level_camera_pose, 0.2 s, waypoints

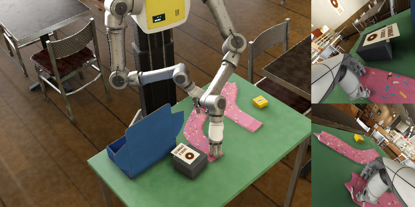R 133 1518 1555, 0 100 0, 93 0 -38, 46, tips 13 20 134, 25 81 136, 6 82 135, -11 82 131. L 158 1517 1260, 0 100 0, 7 0 100, 45, tips 14 -20 134, 25 -82 135, 6 -81 135, -11 -82 131. Base. Camera 1536, -5 69 73, 100 8 0
R533879639500600500593500462046t500500500i500500500m500500500r500500500 L539879565500600500507500600045t500500500i500500500m500500500r500500500 B500500500

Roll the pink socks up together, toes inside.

R533880639500600500592500461041t501504500i500496500m500496500r500496500 L540879565500600500507500600041t501496500i500503500m500503500r500504500
